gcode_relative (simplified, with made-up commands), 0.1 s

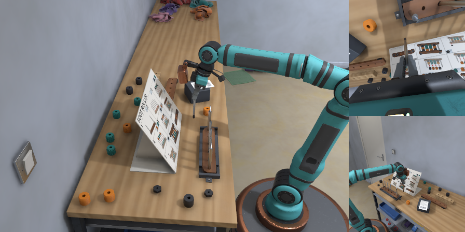R 555 1 1038, 25 8 -97, -31 95 0, 9. Base. Camera 164 1198 1824, 31 -75 -58, -92 -38 0

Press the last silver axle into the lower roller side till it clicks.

G91 G1 X-18.9 Y11.6 Z-5.3 A0.0 B0.0 C0.0 S0.0
